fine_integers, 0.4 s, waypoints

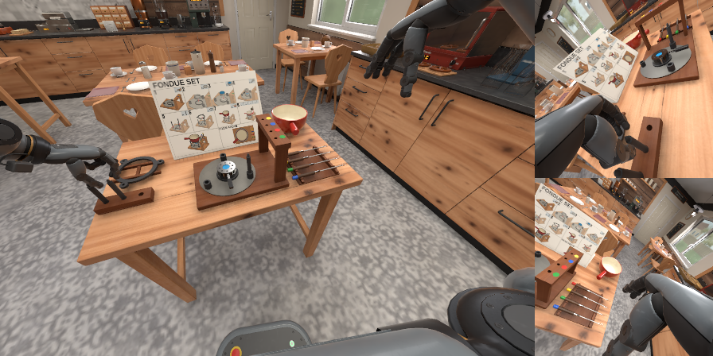R 512 -325 1160, 0 0 -100, 100 0 0, 96, tips 17 -13 122, 29 106 123, 6 107 125, -18 107 121. L 550 404 917, -1 0 -100, -83 55 1, 26, tips 17 -26 124, 25 -68 124, 6 -68 125, -13 -40 67. Base. Camera 130 -11 1286, 70 -9 -71, -13 -99 0
51159,-32521,116024,-22213,-22209,5,9600,1683,-1272,12193,2906,10598,12349,560,10701,12461,-1797,10681,12108,55041,40440,91697,14821,-27581,-7,2581,1695,-2563,12384,2545,-6818,12448,560,-6770,12494,-1311,-4028,6671,0,0,0

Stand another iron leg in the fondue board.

51185,-32519,116014,-22210,-22204,12,9600,1682,-1267,12194,2905,10594,12350,560,10697,12462,-1797,10677,12109,54953,40380,88826,14821,-27579,-8,2539,1705,-2593,12382,2508,-6828,12445,560,-6777,12491,-1315,-4047,6637,6,0,-4
